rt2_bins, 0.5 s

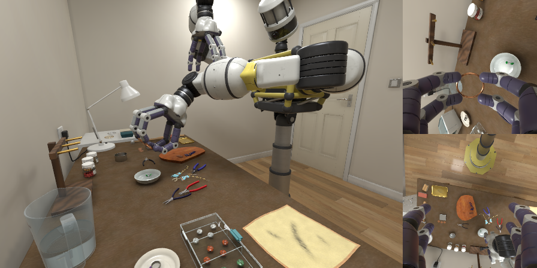R 571 -1 508, 0 0 -100, -33 94 0, 202, tips 29 -117 235, 29 116 235, -29 116 235, -29 -116 235. L 939 316 174, 69 26 -67, -58 -36 -73, 41, tips 30 34 211, 29 -33 210, -29 -30 210, -29 32 210. Camera 935 1043 381, -29 -93 -24, -95 31 -2

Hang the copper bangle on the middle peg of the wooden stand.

0 128 128 128 128 128 128 0 128 128 128 128 128 128 128 128 128 128 128 128 218 109 148 163 94 86 221 128 128 128 128 128 128 128 128 128 128 128 128
